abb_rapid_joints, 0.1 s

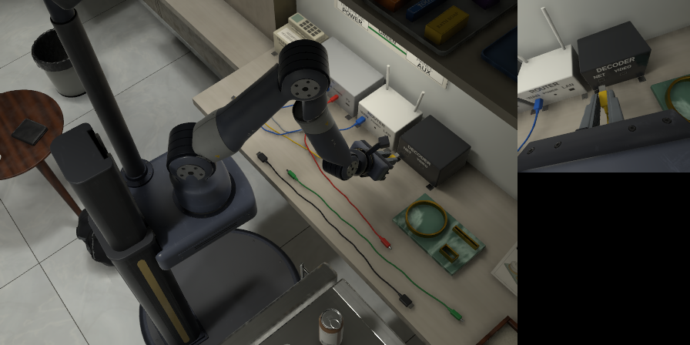R joints 33 52 110 -48 -37 17, 527 -178 93, 78 4 -62, 5 -100 1, 15. Torso joints 536. Camera -165 -816 1418, 24 51 -83, 84 -54 -9
MoveAbsJ [32.5,51.6,109.6,-48.2,-37.5,17.3], vmax, fine, tool0;
g_MoveTo 14.7;
Set_torso [535.6];

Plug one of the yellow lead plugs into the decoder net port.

MoveAbsJ [31.9,52.8,107.2,-50.6,-36.9,19.1], vmax, fine, tool0;
g_MoveTo 0.0;
